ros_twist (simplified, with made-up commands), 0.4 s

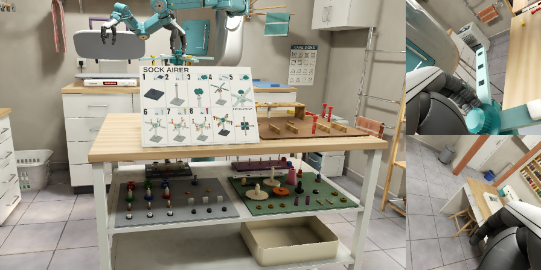R 377 -421 1235, 5 0 -100, 100 0 5, 27, tips 15 18 124, 15 76 125, 6 44 75. L 438 162 1196, 0 0 -100, 100 -2 0, 37, tips 15 -21 124, 24 -72 126, 7 -73 125. Base. Camera 1550 1126 1208, -78 -57 -27, -59 80 2

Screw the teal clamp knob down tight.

right_twist: {linear: {x: 0.000, y: 0.000, z: 0.000}, angular: {x: 0.00, y: 0.00, z: 0.00}}
right_gripper: {position: 0.027}
right_thumb: {thumb_x: 0.000, thumb_y: 0.000, thumb_z: 0.000}
right_index: {index_x: 0.000, index_y: 0.000, index_z: 0.000}
right_middle: {middle_x: 0.000, middle_y: 0.000, middle_z: 0.000}
left_twist: {linear: {x: -0.010, y: -0.006, z: -0.004}, angular: {x: 0.00, y: 0.00, z: 1.01}}
left_gripper: {position: 0.048}
left_thumb: {thumb_x: 0.000, thumb_y: 0.008, thumb_z: 0.000}
left_index: {index_x: 0.000, index_y: -0.007, index_z: 0.000}
left_middle: {middle_x: 0.000, middle_y: -0.010, middle_z: 0.000}
cmd_vel: {linear: {x: 0.000, y: 0.000}, angular: {z: 0.000}}
